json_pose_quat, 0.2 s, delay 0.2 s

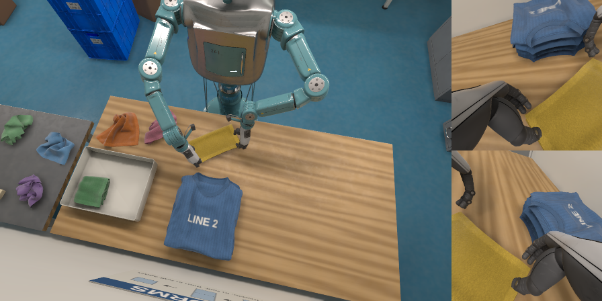R 571 -55 854, -37 -4 -93, 72 62 -32, 40, tips 15 19 124, 21 74 125, 4 74 125. L 443 128 854, -24 -40 -88, -78 -46 42, 40, tips 15 -19 124, 21 -74 125, 4 -74 125. Base. Camera 950 189 1982, -36 -9 -93, -21 98 -1
{"right": {"position": [0.571, -0.055, 0.854], "rotation": [0.161, -0.424, -0.886, 0.101], "gripper": 0.040, "thumb": [0.015, 0.019, 0.124], "index": [0.021, 0.074, 0.125], "middle": [0.004, 0.074, 0.125]}, "left": {"position": [0.443, 0.128, 0.854], "rotation": [0.241, 0.854, -0.460, -0.011], "gripper": 0.040, "thumb": [0.015, -0.019, 0.124], "index": [0.021, -0.074, 0.125], "middle": [0.004, -0.074, 0.125]}, "base": [0.000, 0.000, 0.000]}

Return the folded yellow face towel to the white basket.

{"right": {"position": [0.557, -0.060, 0.867], "rotation": [0.148, -0.491, -0.856, 0.065], "gripper": 0.042, "thumb": [0.015, 0.018, 0.124], "index": [0.021, 0.075, 0.125], "middle": [0.004, 0.075, 0.125]}, "left": {"position": [0.455, 0.125, 0.866], "rotation": [0.213, 0.790, -0.575, -0.013], "gripper": 0.042, "index": [0.021, -0.075, 0.125], "middle": [0.004, -0.075, 0.125]}}
